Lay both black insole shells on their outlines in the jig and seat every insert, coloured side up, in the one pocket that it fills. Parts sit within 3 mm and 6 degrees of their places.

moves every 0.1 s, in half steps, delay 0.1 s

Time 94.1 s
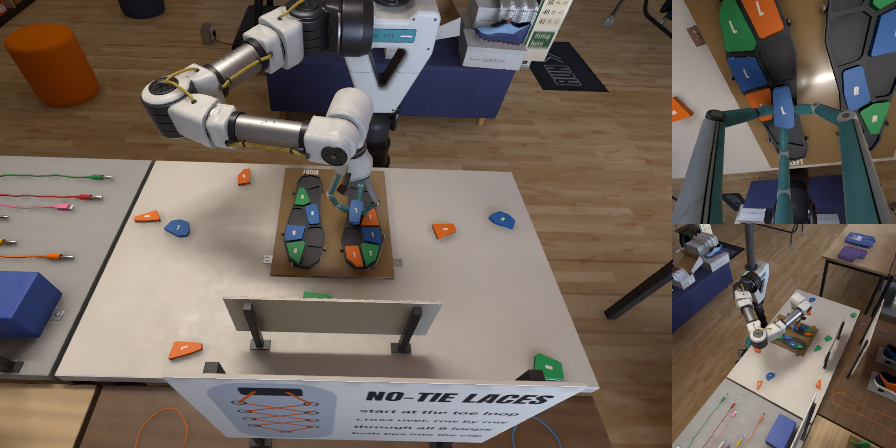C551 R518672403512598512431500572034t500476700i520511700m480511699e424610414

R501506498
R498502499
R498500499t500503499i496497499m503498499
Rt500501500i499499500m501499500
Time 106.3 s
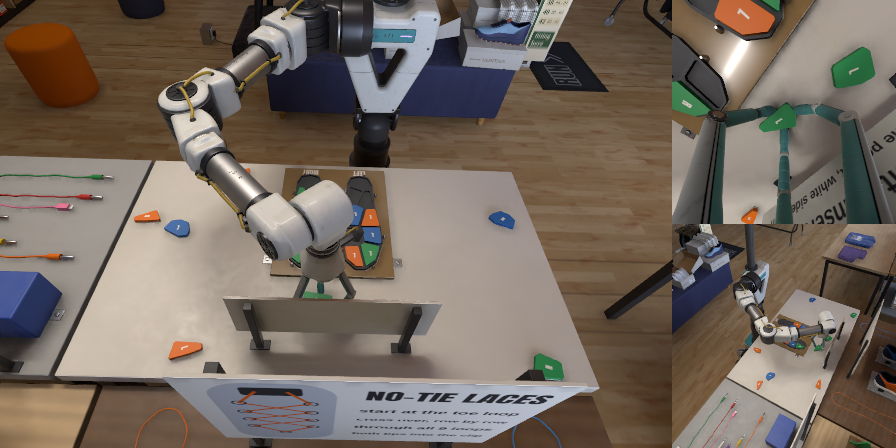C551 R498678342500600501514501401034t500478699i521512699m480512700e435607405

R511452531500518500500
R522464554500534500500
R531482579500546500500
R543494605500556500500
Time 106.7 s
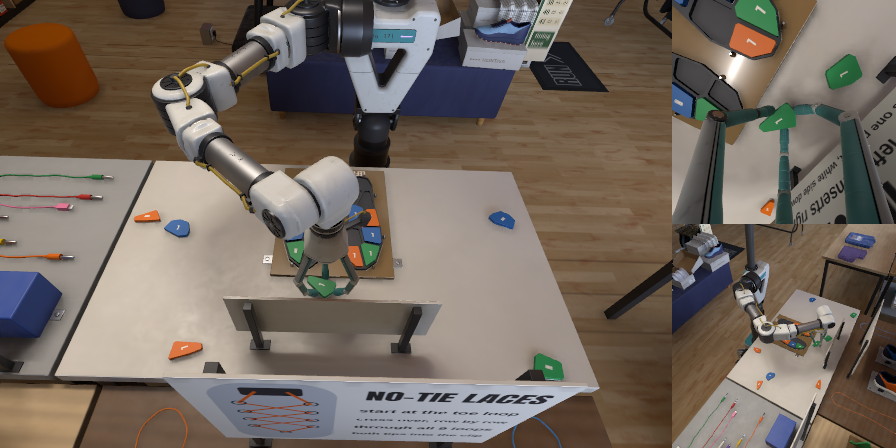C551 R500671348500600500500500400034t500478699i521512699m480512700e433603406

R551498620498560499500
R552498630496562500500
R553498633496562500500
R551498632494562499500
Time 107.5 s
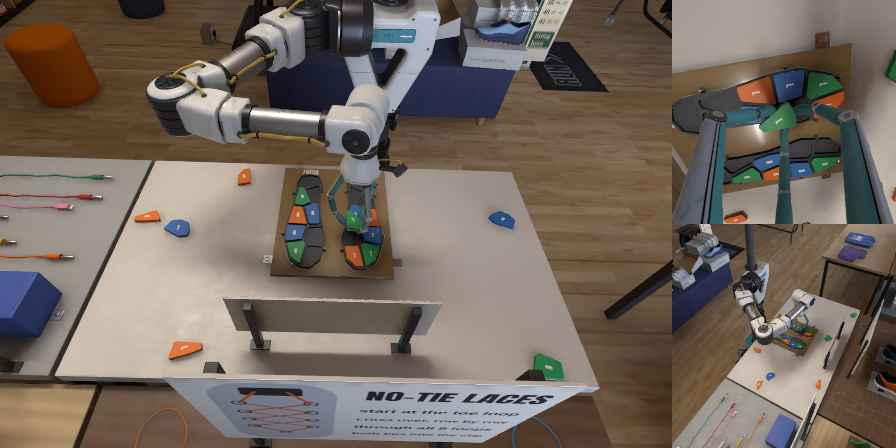C551 R517671392499600492432494427034t500478699i520512699m480512700e430604408

R542502607496558495500
R533504580498548495500
R523502552500534496500
R513502527
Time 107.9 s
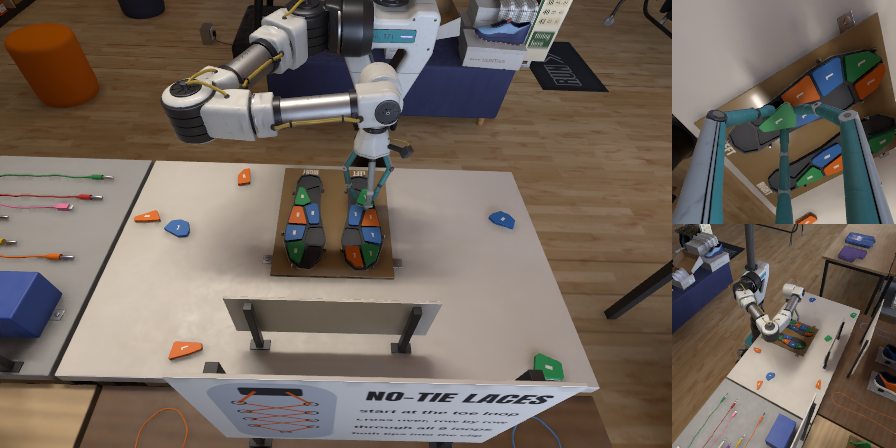C551 R524671410499599489411494454034t500478699i520512699m480512700e438604403

hold
R502498505502502501500
hold
hold
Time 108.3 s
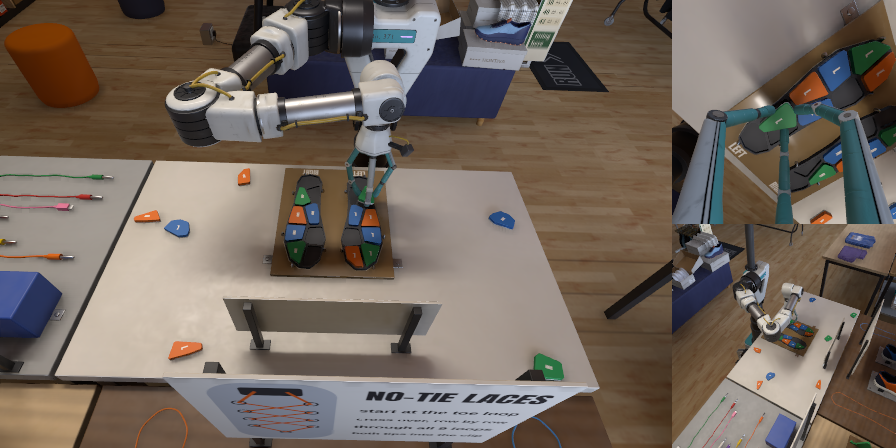C551 R525672412499599490409495458034t500478699i520512699m480512700e440605402

R503502499
R504508497i495498499m505495499
R503512499
R502512501
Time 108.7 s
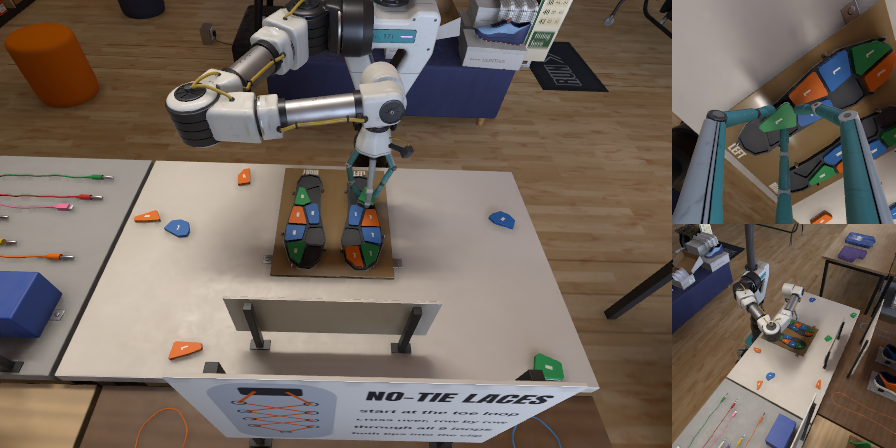C551 R525673411499600490409495459034t500478699i520512699m479512700e440606402

R503510504
R502506505
R503502508
Rt500503499i497498499m505497498
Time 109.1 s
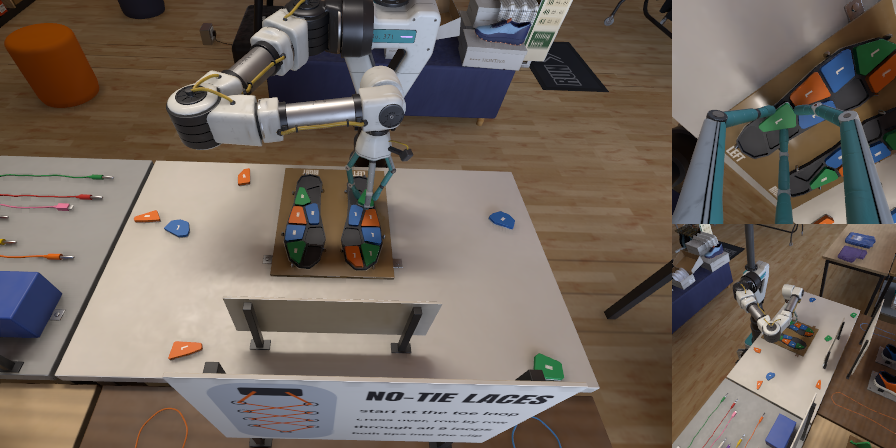C551 R525674412499600490409495459034t500478699i520512699m479512700e440607402

Rt500501500i499499500m502499500
R503498504t500499500i501500500m499500500
Rt500499500i501501500m498500500
Rt500498500i501501500m498501500
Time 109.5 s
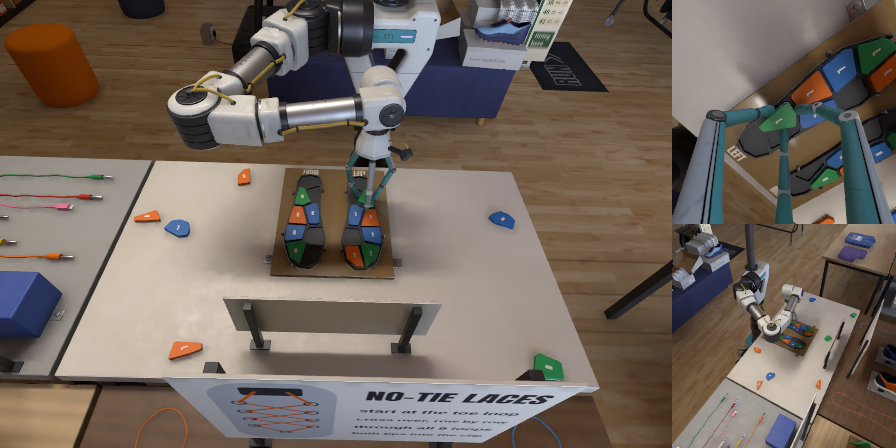C551 R525674412499600490409495459036t500477700i521513699m478513700e440607402

Rt500497500i502501500m498501500
Rt500497500i502501500m498501500
Rt500498500
Rt500499500i501500500
R502492501504500500500
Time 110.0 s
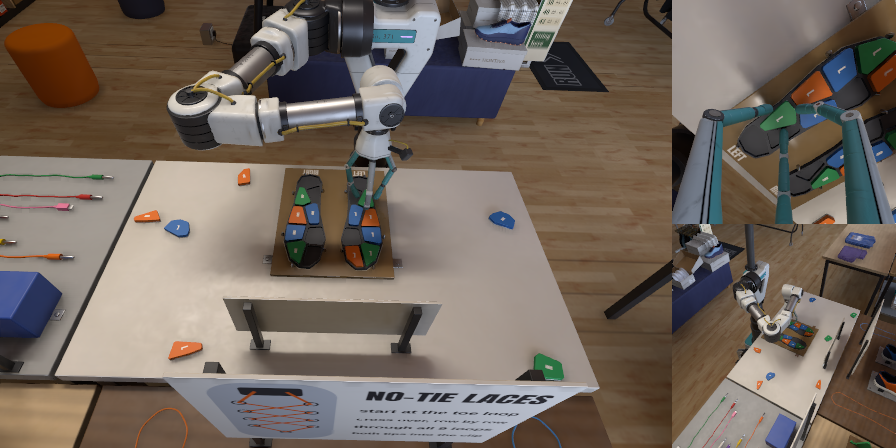C551 R525674412499600490409495459042t500473700i523514699m475514700e440607402

R500484500510502498500t500497500i503501500m498501500
R490478497513510497500t500496500i504502500
R474478498513522497500m498501499
R445484499510544498500
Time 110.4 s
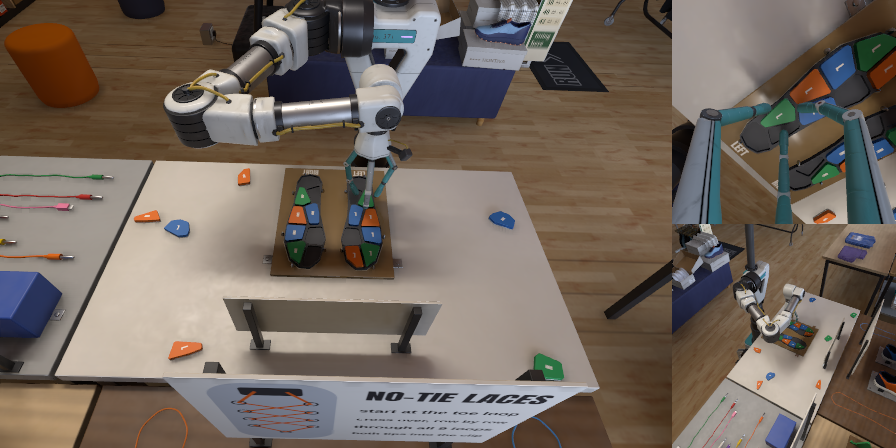C551 R524672412500600496408498462048t500470700i526515699m474515700e438607403

R417492500507564499500
R389496502503578499500
R374498505501582498500e373490626
R366498512500584500500
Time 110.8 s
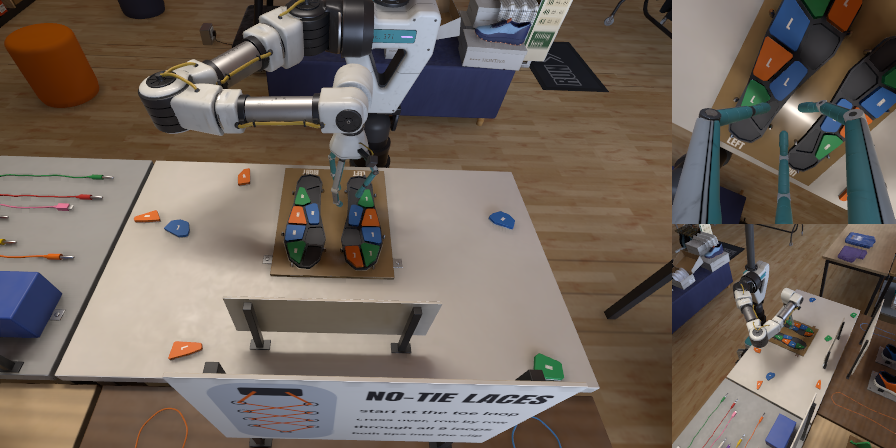C551 R508671412501600500400501500049t500469700i527516699m473515699e423607414

R365498518500584500500
R367498526501584503500
R368498533501584503500
R371496542501584503500
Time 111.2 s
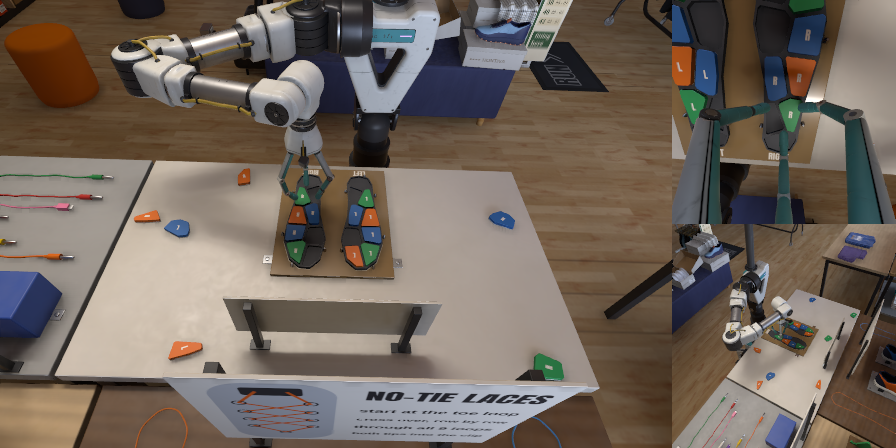C551 R484671415501600500414501550049t500469700i527516699m473515699e402604441

R373498550501584503500
R378498559499584502500
R382502563500584500500
R393508564500582500500e502474692
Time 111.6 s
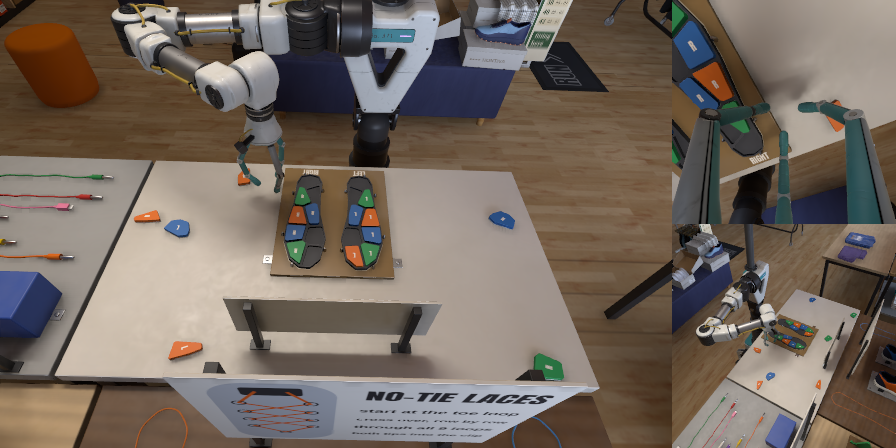C551 R460671424500600499451501587049t500469700i527516699m473515699e391600475

R406514560502578501500
R432516544501562503500
R455514531501544503500
R478508516499524502500
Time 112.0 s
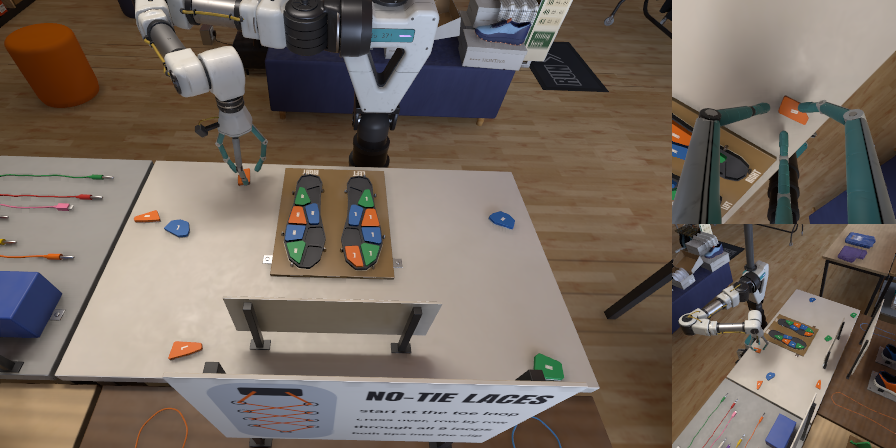C551 R444674434500600500494500600049t500469700i527516699m473515699e393596504

hold
hold
hold
R503502499
R503508499
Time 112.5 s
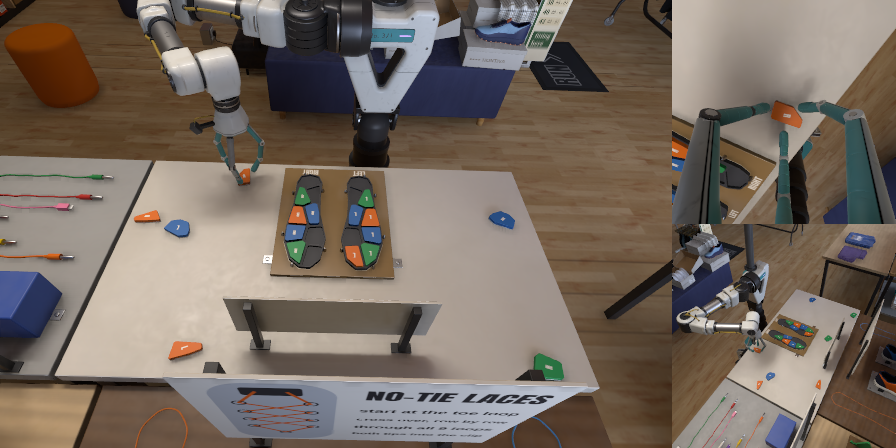C551 R442675435500600499501501600049t500469700i527516699m473515699e394595509

R503518499
R502522501
R502518501
R504512502t500503500i498499500m502499500
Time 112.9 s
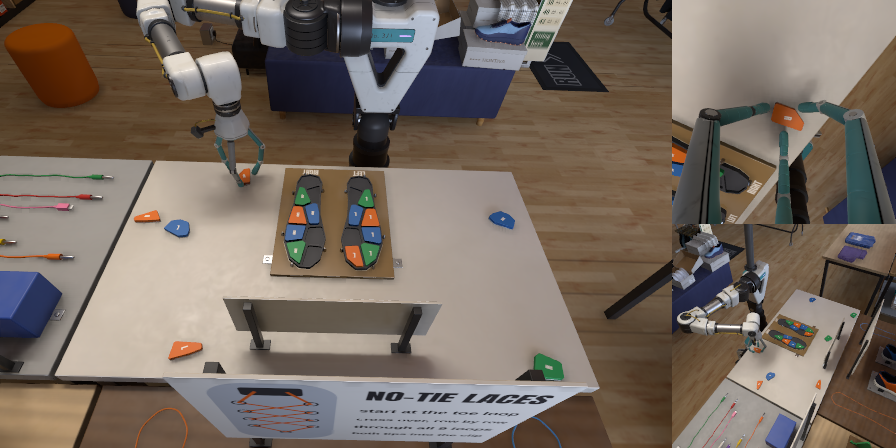C551 R442678434500600500501500600049t500469700i527516699m473515699e394595508

Rt500505500i496498500m504498500
Rt500505500i496498500
Rt500505500i496498500m504498500
Rt500505500i496498500m504498500
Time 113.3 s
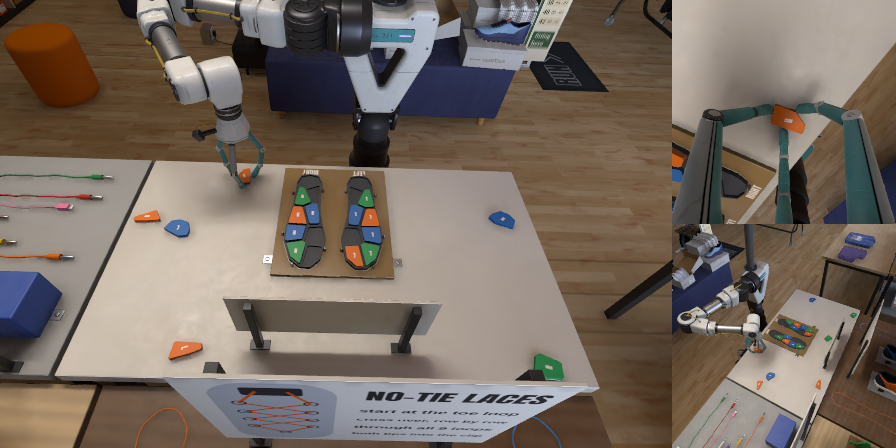C551 R443679434500600499501501600041t500474700i524514699m476513699e393595508

Rt500505500i496498500m504498500
Rt500501500i499499500m501499500
Rt500504498i495497498m506497498
R502496501
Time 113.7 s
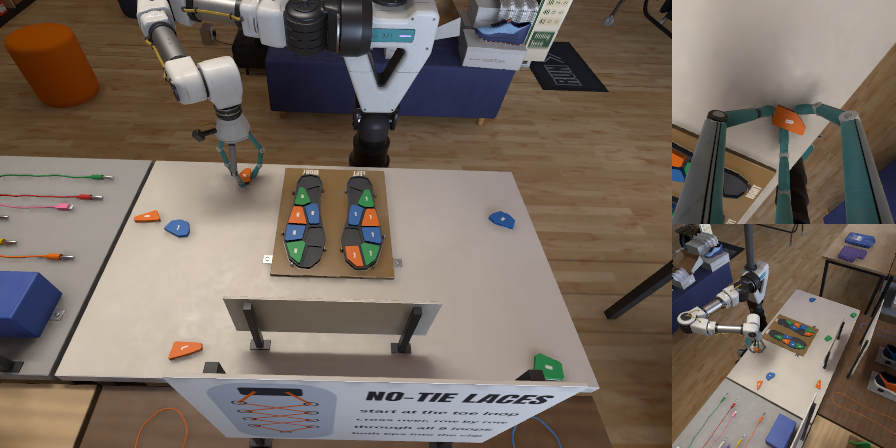C551 R443679434500600499501501600036t500478700i521513700m478513700e393595508

R502482501t500505499i494497499m507496498
R502464501500498500500t500503500i494498499
R510452494500486500500i494499499
R518452482500468500500m506497499
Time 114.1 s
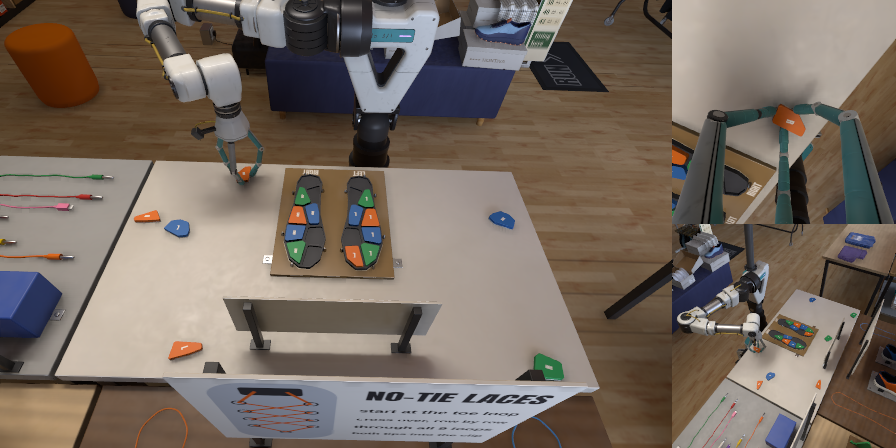C551 R442677434500600499501501600033t500480699i521511699m479512699e394595508

R534468459500438500500
R551484441500412500500
R566494424502394501500
R575496410500386500500
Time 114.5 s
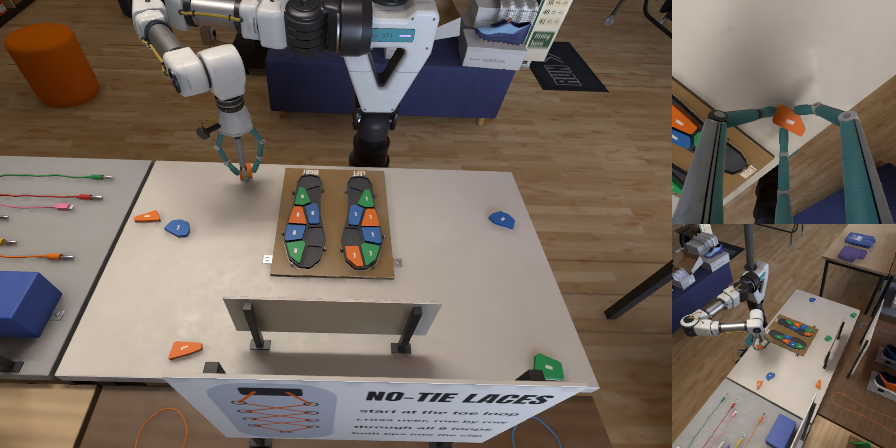C551 R447671428500600499468501595032t500480699i520512699m479512699e392596497

R582498405499384502500
R583498403498384504500e520522344
R584498406496384507500i495499499m507498498
R582496405495384509500
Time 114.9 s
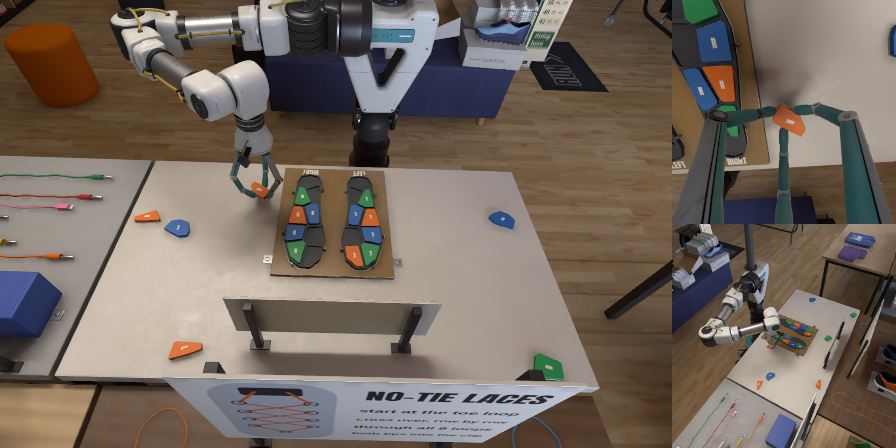C551 R461671412500600500414500551032t500480699i520512699m479511699e393602467

R584496406496384512500t500501500
R584498406498384513500i494499499
R584498406499384515500
R583498408502384514500e575498388
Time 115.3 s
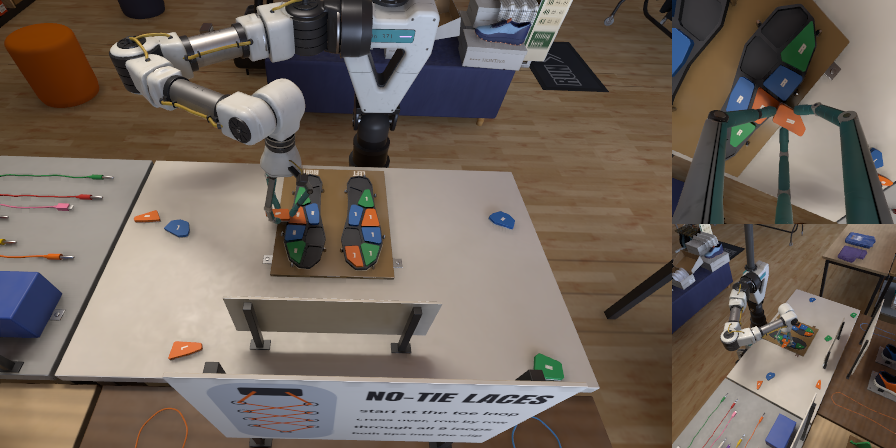C551 R475671394494600497402494481032t500480699i520512699m480512699e403604440

R575500415503386515500
R566502424505392512500
R549504444504412509500
R532504465504438505500
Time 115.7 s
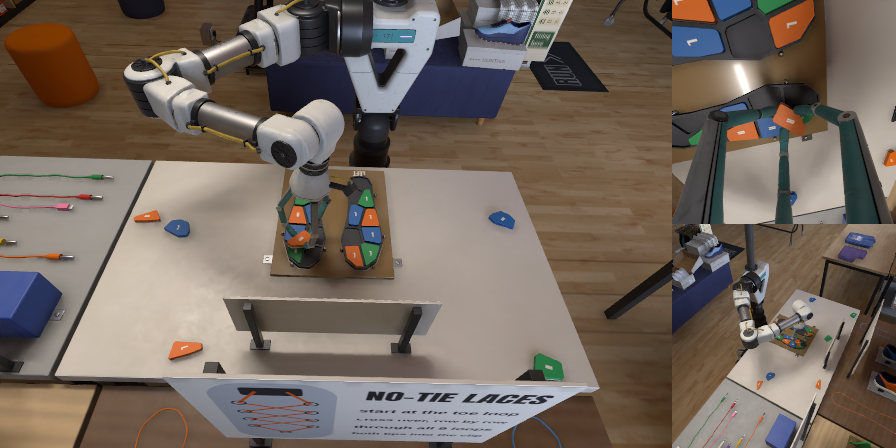C551 R488671377489599493439488422031t500480699i519512699m480511699e417604420

R517502484503466504500
Rt500502499i496497499m504498499
hold
R502496501498500499500
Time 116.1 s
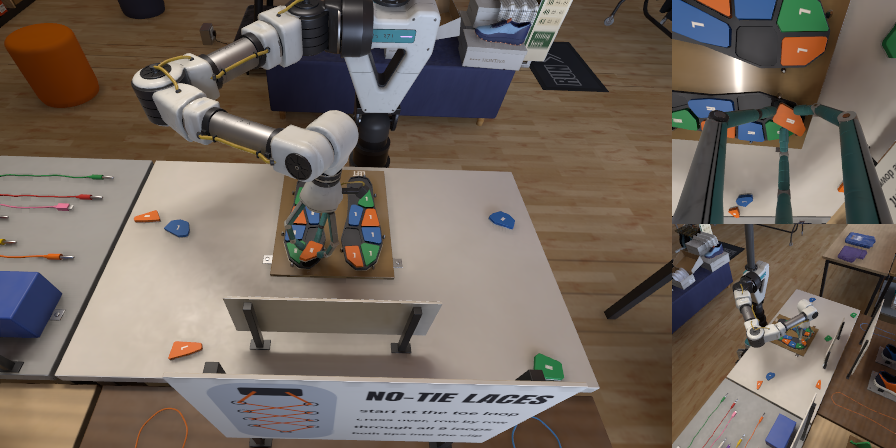C551 R492672372488599493464489407031t500481699i520512699m480511699e421604416

hold
R501496503500496500500i495498498
R502498505502480501500
R498498508505464503500i494498498
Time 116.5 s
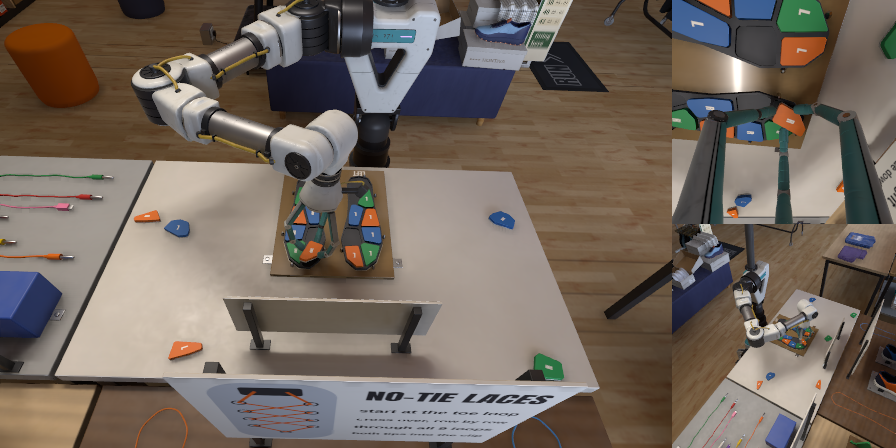C551 R492672372489599492464489407032t500480699i521512700m480511699e421604416

R498498508504466502500
hold
R501500503
R502506501
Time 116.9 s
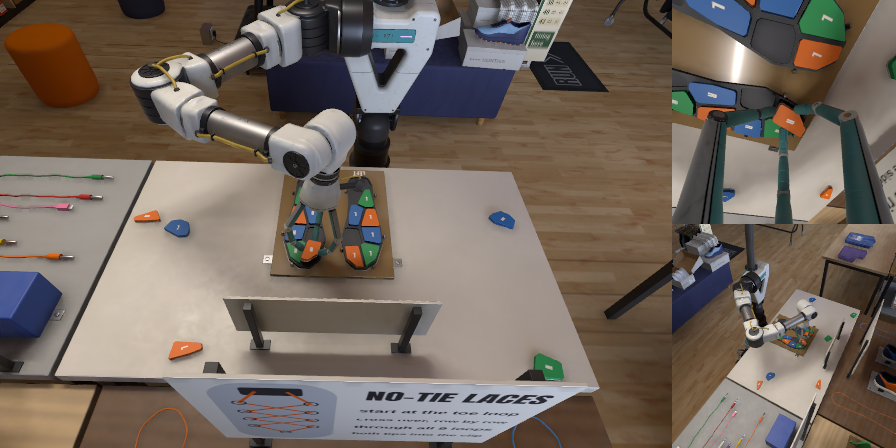C551 R492672373489599492482491402032t500480699i521512699m479511699e420604417

R502510501
R504510502
R504506505t500502500i494499499m506499499
R504504505
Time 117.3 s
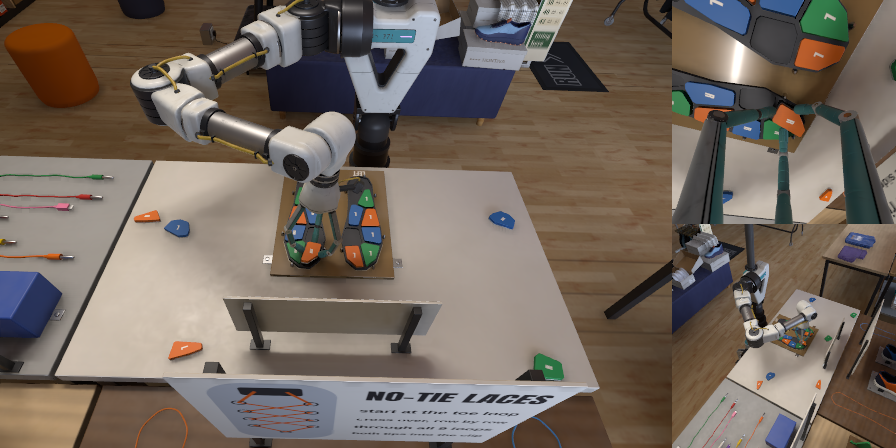C551 R492674373489599492482491402032t500480699i521512699m479511699e420604417

R506500505
Rt500501500i495498499m505499499
Ri498499500m502499500
Rt500499500i501500500m499500500
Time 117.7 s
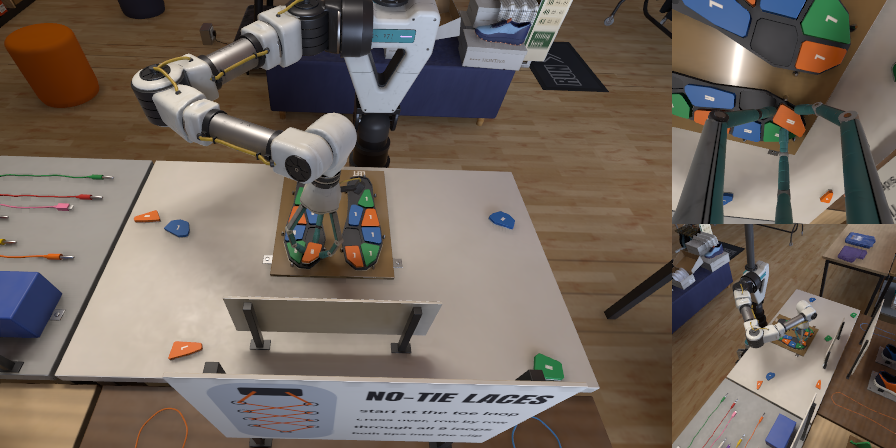C551 R492674374489599492482490402033t500480699i521513700m479512699e420605417

R503498504t500498500i501501500
Rt500497500i502501500m498501500
Rt500497500i502501500m498501500
Rm498501500
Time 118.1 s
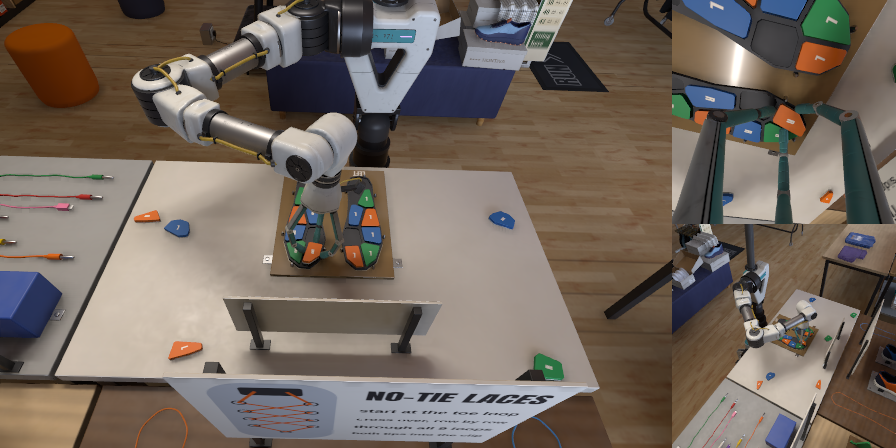C551 R493674374489599492482490402037t500478699i523513700m478512699e420605417

Ri499500500
hold
R502490501504500497500
R497482501506502492500t500498500i501501500m498501500
R486478502509512487500t500490500i506503500m493504500
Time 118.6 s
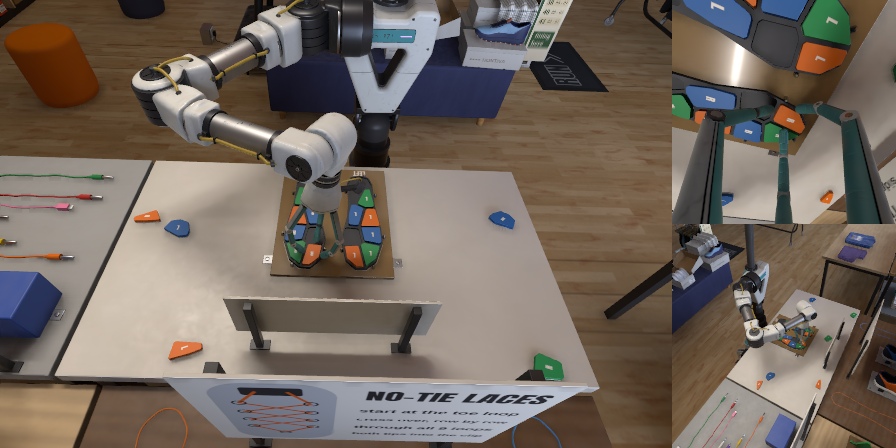C551 R493674374490599493482491402039t500476699i523514700m476513699e420605417

R468478506507524486500t500489500i508504500m493505500
R439484514505546487500t500492500
R409490521504566488500
R380496528504580493500
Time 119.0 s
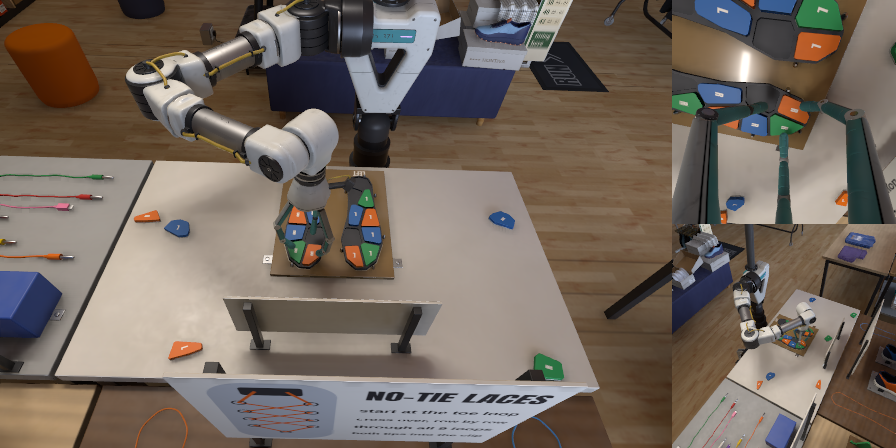C551 R488671375497600498468497405058t500465699i530517700m469518699e414605423

R360498532502586496500e423490620
R355498533500588500500e429486625
R352496534500588500500e441486625
R352496534502586501500
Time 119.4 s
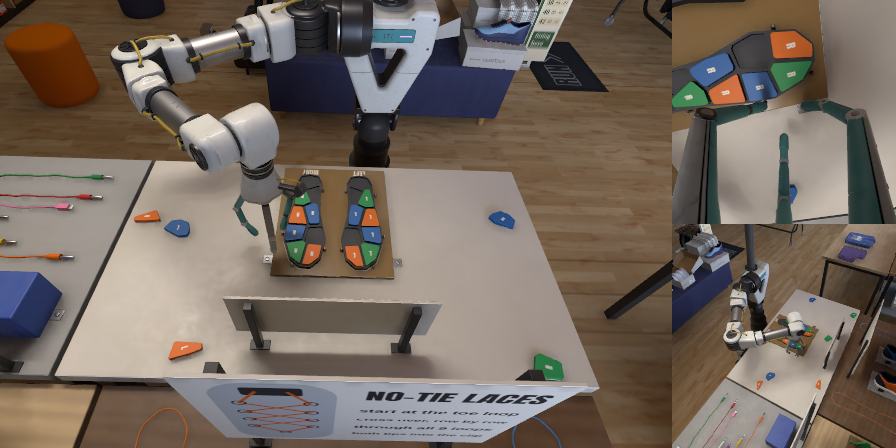C551 R464671380501600500425501434059t500464699i531518700m469518699e401603443

R350498533502586501500
R351500536501588503500
R354502535499588502500
R365506532499586502500
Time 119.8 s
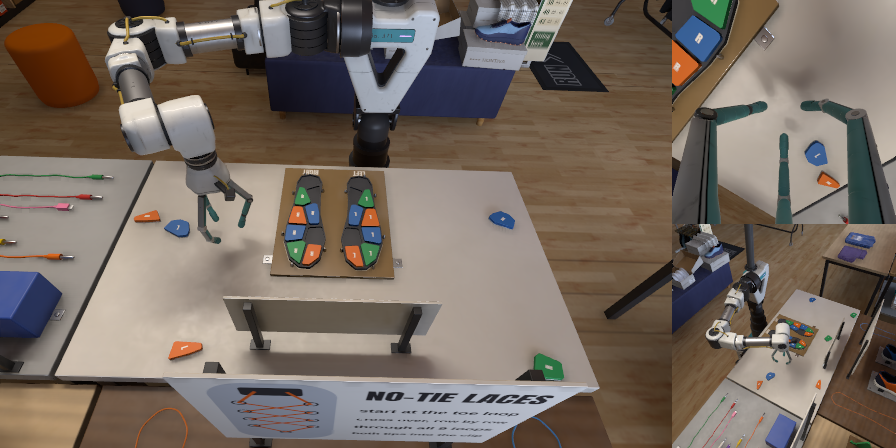C551 R437671386501600500402501482059t500464699i531518700m469518699e393602463

R381514526499580502500
R413516521501564503500
R444514514499546502500
R473506509500524500500
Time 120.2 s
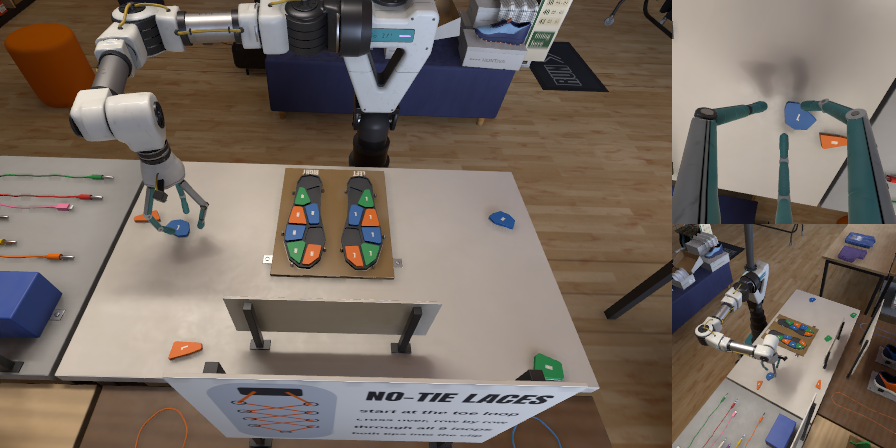C551 R415673390501600500405501532059t500464699i531518700m469518699e391600477

R491500504500510500500
R499498502
hold
hold
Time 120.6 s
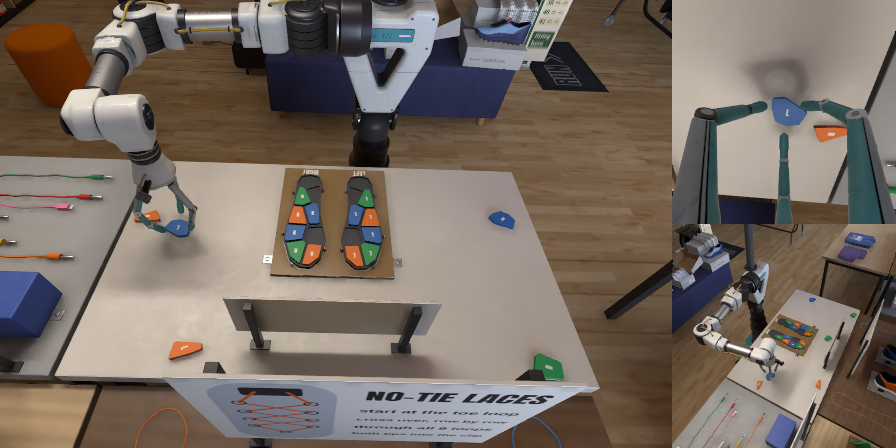C551 R411675391501600500409501542059t500464699i531518700m469518699e391600479

R502502501
R502508501
R502516501
R501520503
R501518503
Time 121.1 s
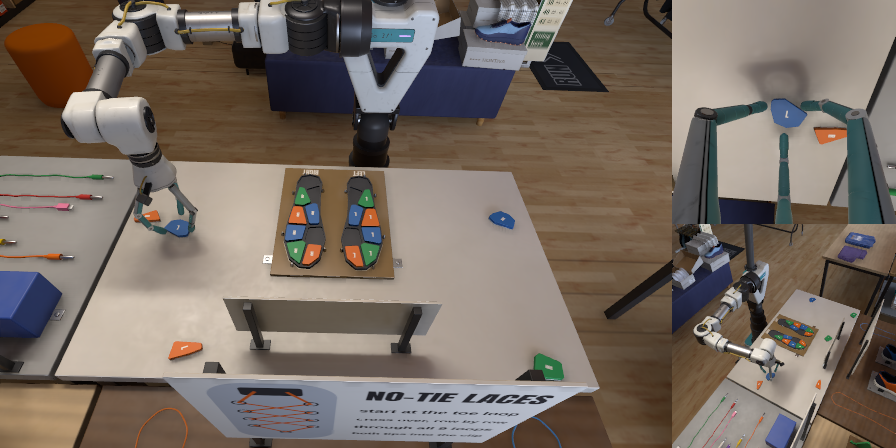C551 R411676391501600500409501542059t500464699i531518700m469518699e391600478

R501512503t500503500i497498500m502499500
R502504501t500505500i495497500m504498500
Rt500505500i495497500m504498500
Rt500505500i495497500m504497500
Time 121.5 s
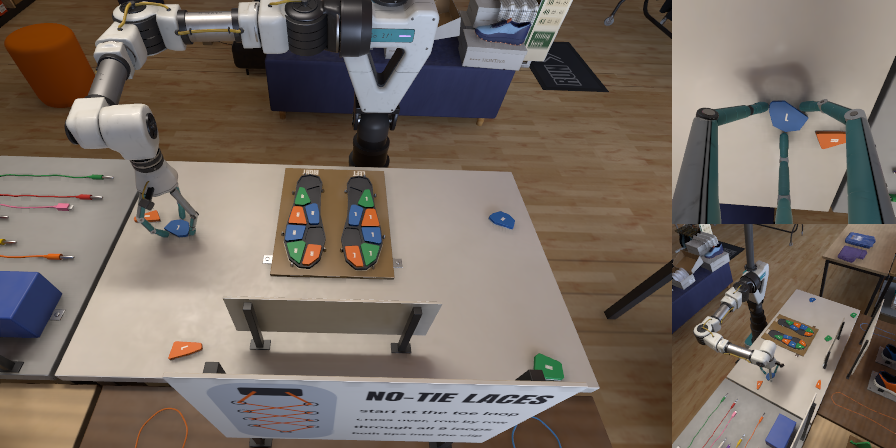C551 R410679391501600500409501542054t500467699i528516700m471517699e391600478

Rt500505500i495497500m504497500
Rt500499500i499499499m501500500
Rt500504499i494496498m506497499
hold
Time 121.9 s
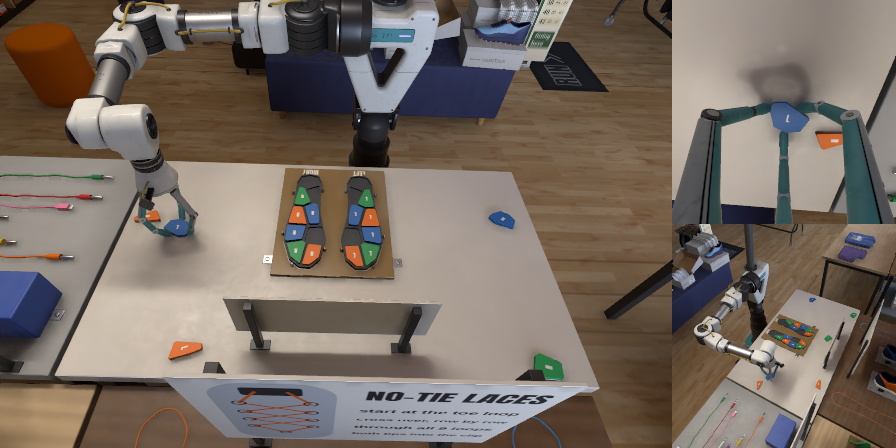C551 R410679391501600500409501542047t500471700i525515700m473515700e391600478

R504494502i494497499
R504480502
R505464503
R513452505i494497498
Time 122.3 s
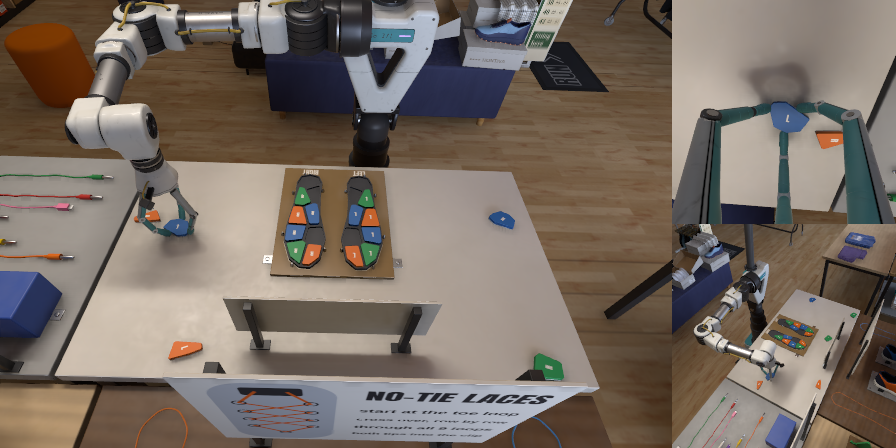C551 R411679391501600500409501542046t500471699i525514700m474515700e391600478

R531452509
R561466513
R592482518
R621494524502498501500
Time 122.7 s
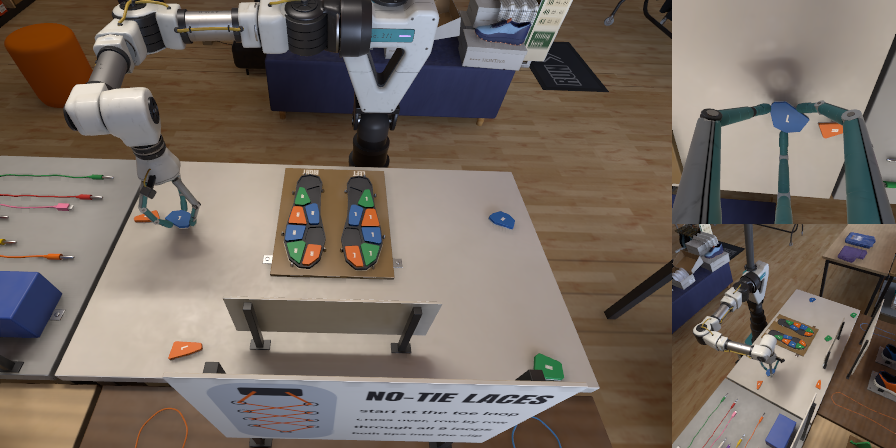C551 R415671392501600500409501542046t500471699i525514699m473515700e391600478

R637498526
R646498530500498500500
R647498533500498500500e508506446
R648496536e511504436
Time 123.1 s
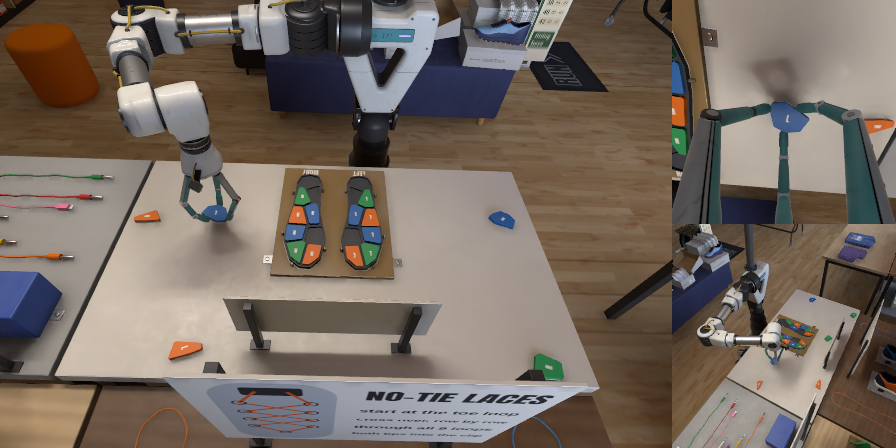C551 R438671396500600500409500541046t500471699i525514699m473515700e392601472

R647496537501498498500
R645498541502498496500i494497499m506498498
R644498544
R643498551501498494500
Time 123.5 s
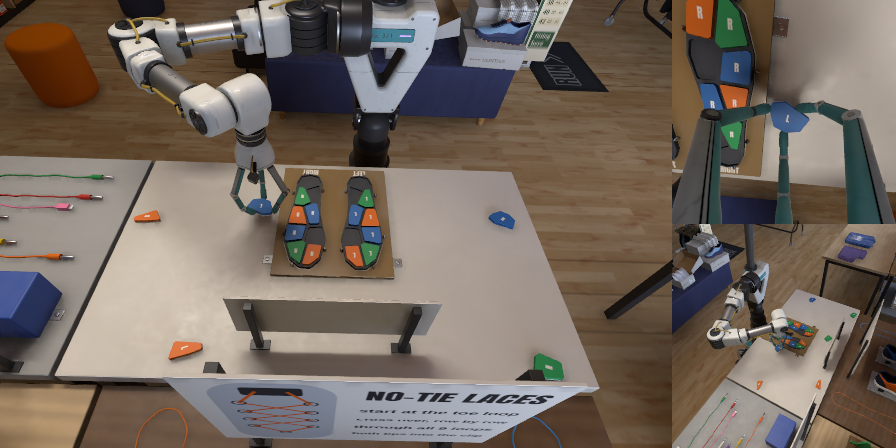C551 R464671402500600500408500540046t500471699i525514699m474515700e395602457

R641498554502498492500e541510407
R638498560503498490500e548508406
R634496562503498490500
R634498567503498490500
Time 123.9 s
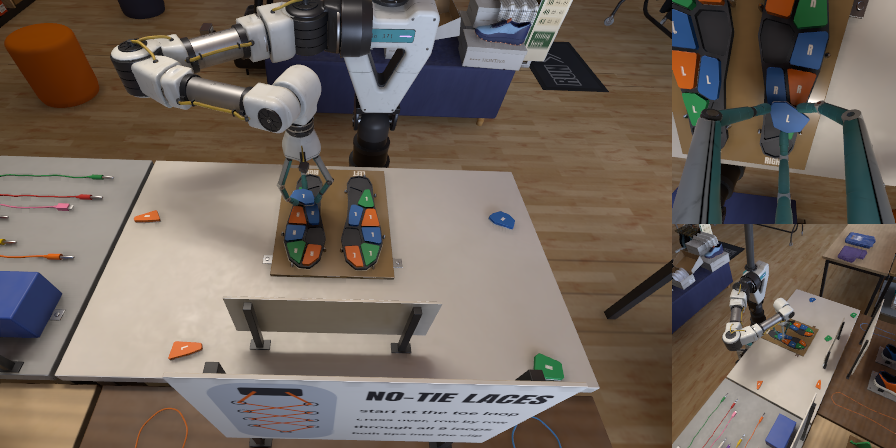C551 R489671412503600500408503539046t500471699i525514699m474515699e403604438

R631500569503498490500
R620502568504498493500
R604502560503498495500e587512414
R577502546502498496500e570506439
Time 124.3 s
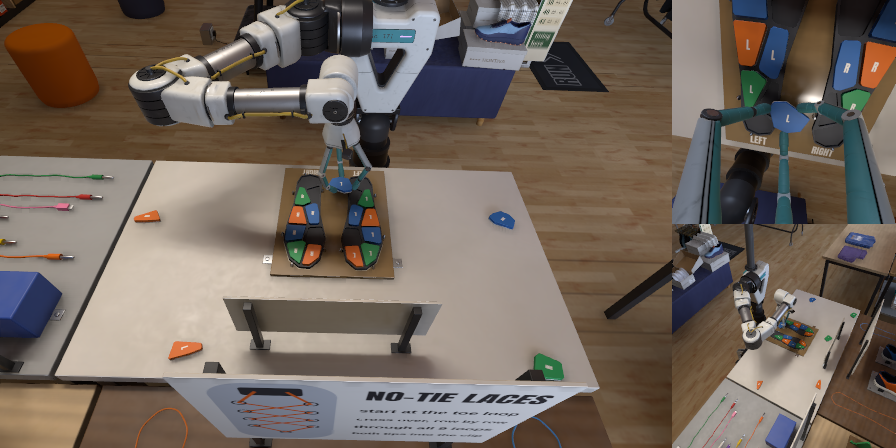C551 R513671423508600502408507538046t500471699i525514699m474515699e420607417

R552502531
R527500518
R511500510
R504498505501500498500
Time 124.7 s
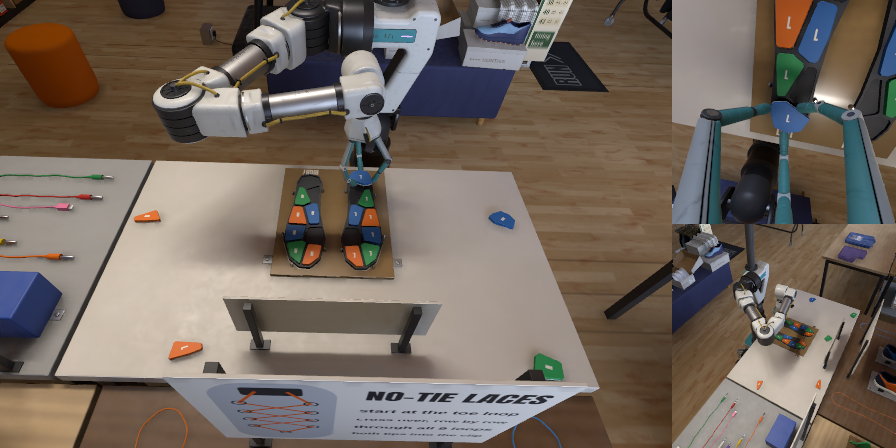C551 R524672430510599503407508537046t500471699i525514699m474515699e432608407

hold
R501498503
hold
R502502501498494499500
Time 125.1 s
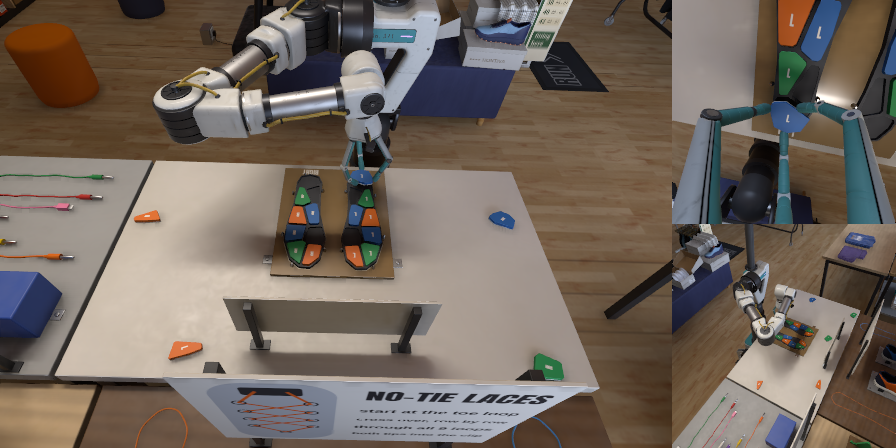C551 R524672430510599503407509537046t500471699i525514699m474515699e431608407

R503506499498492499500
R503510499499492502500
R503512499499496502500
R500510500
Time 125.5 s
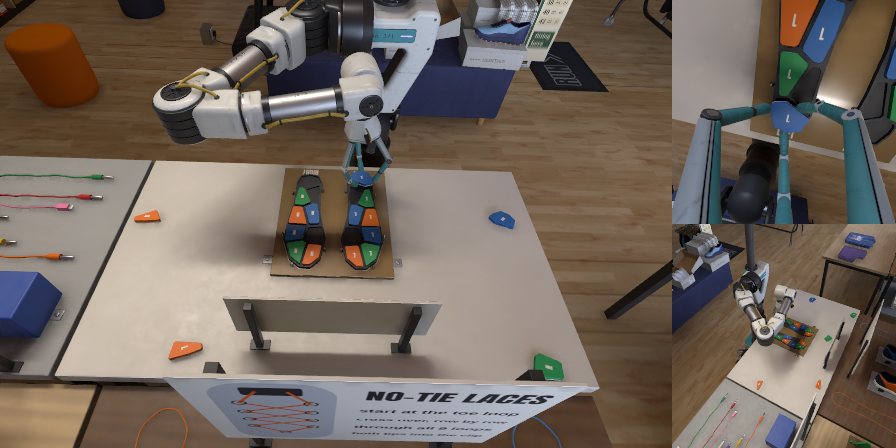C551 R524673430511599503406509534046t500471699i525514699m474515699e431609408

R499506502
R497502501
R497500501t500503499i495498499m504499499
Rt500501500i499500500m502500500
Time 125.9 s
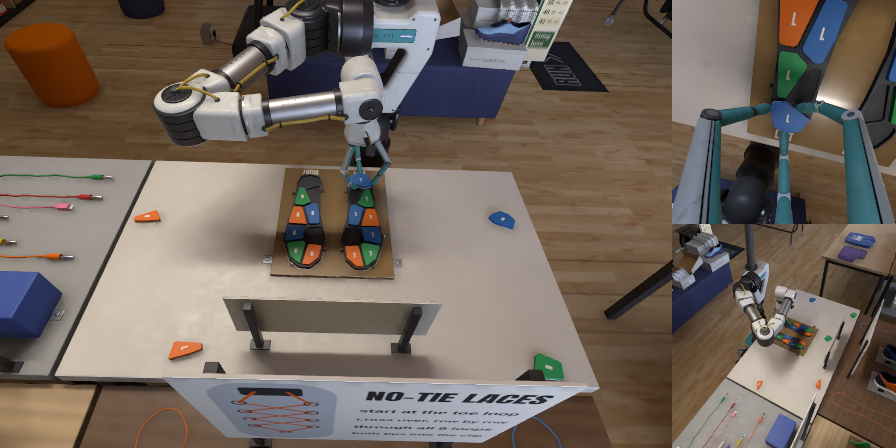C551 R524674430510599503406509533046t500471699i525514699m474515699e431610408

Rt500499500i501500500m500501500
Rt500498500i502501500m499501500
Rt500498500i502501500m499501500
Rt500498500i503502500m498501500
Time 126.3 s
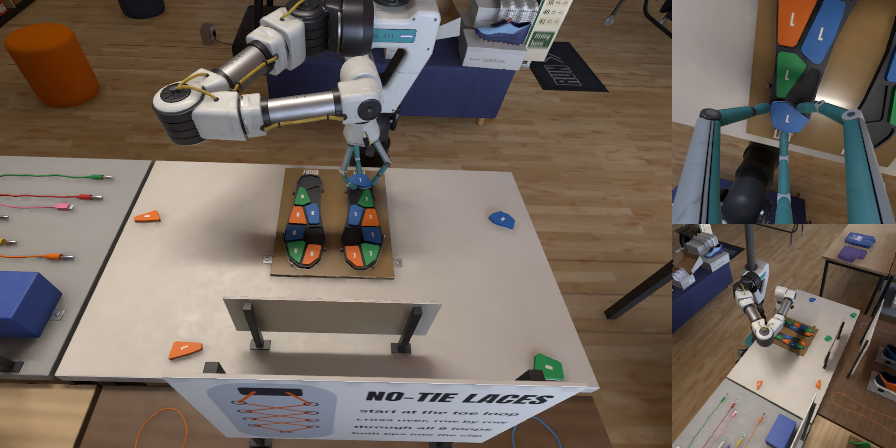C551 R523675429510599503406509533048t500470699i526514699m472516699e430610408

Rt500498500
Rt500498500i503502500
R504496502m501500500
R504490502497500505500m501500500
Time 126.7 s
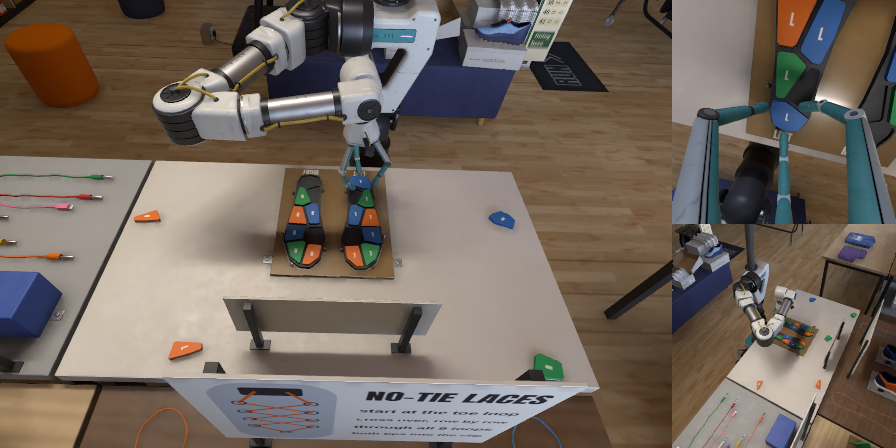C551 R523675429510599503406509533054t500467699i529516699m471517699e430610409

R502482501497502510500t500503500i498499500m502499500
R497478492497516514500t500505500i496498500m504498500
R488478480497534514500m504498500
R466486456499566511500t500503500i496498500m504498500
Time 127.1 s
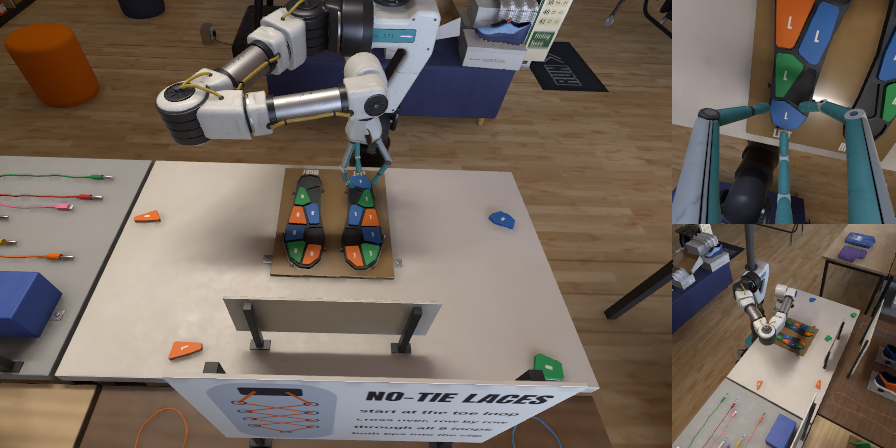C551 R523672429505600501407505535050t500470699i527516699m473516699e434608406

R443492435499592506500t500503499i496498499m504498499
R419496416500612504500t500504499i495497499m505497499e400490577
R404498406499620502500t500501500i499500500m501499500e400488590
R396498400499622502500t500502500i497498500m503498500
